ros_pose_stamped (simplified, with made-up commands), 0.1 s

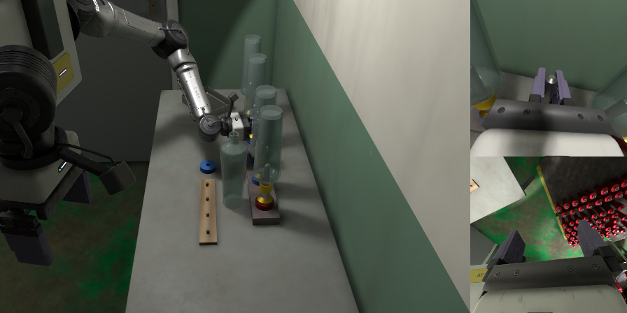R 363 -478 540, 0 0 -100, 0 -100 0, 94. L 542 391 169, 95 33 0, 33 -95 0, 15. Base. Camera 627 -823 915, -11 80 -59, 99 15 2
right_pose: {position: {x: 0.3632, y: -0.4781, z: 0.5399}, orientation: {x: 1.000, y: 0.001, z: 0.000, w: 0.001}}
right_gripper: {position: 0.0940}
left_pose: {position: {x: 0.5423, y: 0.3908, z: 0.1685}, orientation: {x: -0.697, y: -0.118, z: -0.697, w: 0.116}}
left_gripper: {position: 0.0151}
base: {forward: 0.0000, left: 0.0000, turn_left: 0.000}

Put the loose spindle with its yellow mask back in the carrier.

right_pose: {position: {x: 0.3631, y: -0.4776, z: 0.5401}, orientation: {x: 1.000, y: 0.001, z: 0.000, w: 0.000}}
left_pose: {position: {x: 0.5431, y: 0.3919, z: 0.1655}, orientation: {x: -0.697, y: -0.114, z: -0.698, w: 0.117}}
left_gripper: {position: 0.0000}
base: {forward: 0.0000, left: -0.0001, turn_left: 0.000}
